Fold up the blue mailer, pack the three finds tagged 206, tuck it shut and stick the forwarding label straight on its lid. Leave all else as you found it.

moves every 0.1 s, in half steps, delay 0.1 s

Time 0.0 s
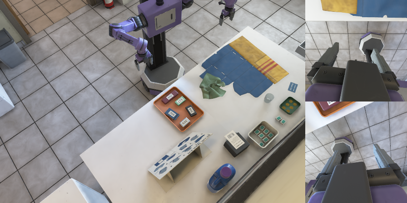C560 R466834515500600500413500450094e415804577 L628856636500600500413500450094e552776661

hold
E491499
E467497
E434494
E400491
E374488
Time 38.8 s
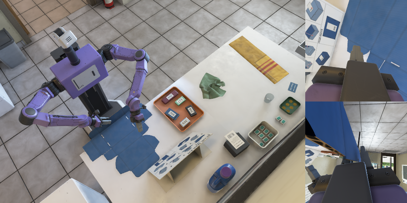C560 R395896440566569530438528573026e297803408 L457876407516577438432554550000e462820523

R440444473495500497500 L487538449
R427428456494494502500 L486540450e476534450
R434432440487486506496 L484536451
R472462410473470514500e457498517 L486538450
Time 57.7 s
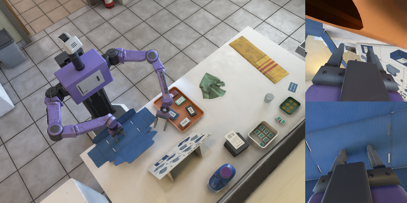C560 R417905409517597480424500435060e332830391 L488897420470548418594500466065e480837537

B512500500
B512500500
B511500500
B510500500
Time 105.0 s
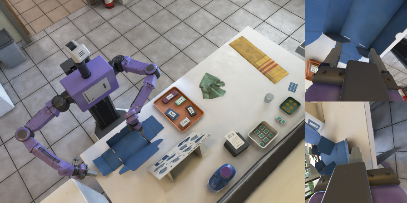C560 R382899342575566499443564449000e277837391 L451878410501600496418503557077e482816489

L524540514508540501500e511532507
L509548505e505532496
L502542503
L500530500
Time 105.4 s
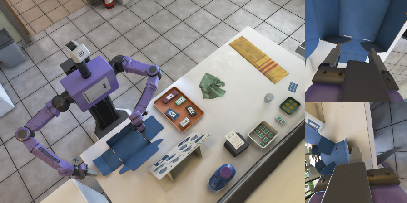C560 R382899342575566499442564449000e277837391 L455884413500600501434500575077e484822491

L501522502
L501518502
L500516503500500500488
L495520504
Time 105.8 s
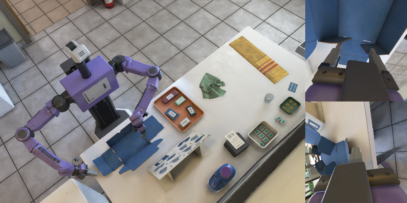C560 R382899342575566499443564449000e277837391 L455887413500600501434499575072e484824491

L495520504499500498486
L495520504
L498518504500500500486
L498514504
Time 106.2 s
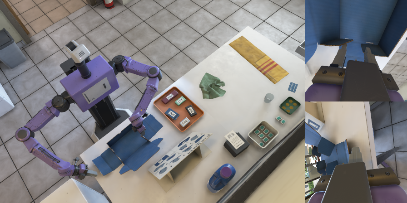C560 R382899342575566499443564449000e277837391 L455890413501600501434500575038e485825491

hold
L500504500
hold
hold
hold
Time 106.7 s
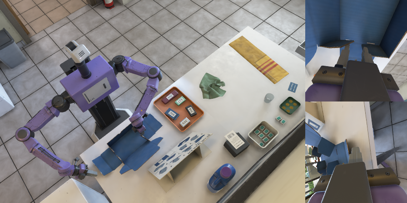C560 R382899342575566499443564449000e277837391 L455891413500600501434499575036e485826491

hold
R498498504
hold
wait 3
L495490507
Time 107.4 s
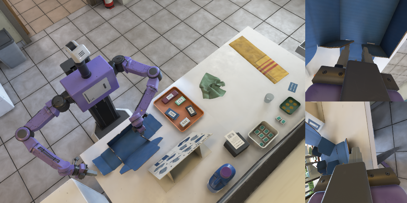C560 R381899343575566499443564449000e277837392 L455892413500600501434499575037e485826491

L490476513
L488462517
L487454513497504500540e503478513
L493456498500524500540e498488501
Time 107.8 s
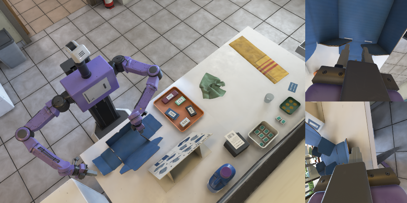C560 R382899343575566499443564449000e277837392 L453888415500600501434499575037e485824492

L498464484500542500537e493502485
L502478480500538500500
L500490487500522500500
L500498497
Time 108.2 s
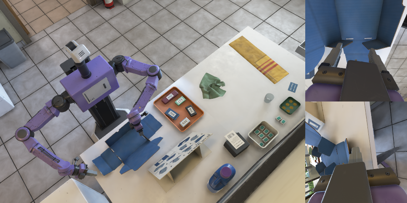C560 R381899343575566499443564449000e277837392 L453881413500600500450500587077e484823491

hold
hold
hold
hold
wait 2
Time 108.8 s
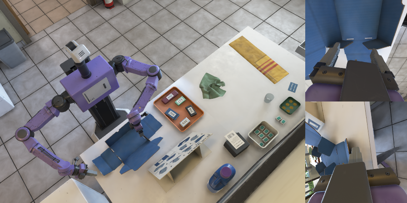C560 R381899343575566499443564449000e277837392 L453881413501600500451500587088e484823491

L500498503
hold
L498498501
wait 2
L507510505496486498497
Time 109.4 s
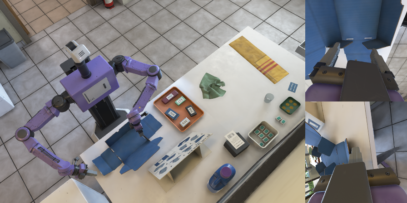C560 R381899343575566499443564449000e277837392 L452881414501600500451500587088e484823491

L512520508493474495500
L512528508493474495500
L505526503496486498500
L501522502
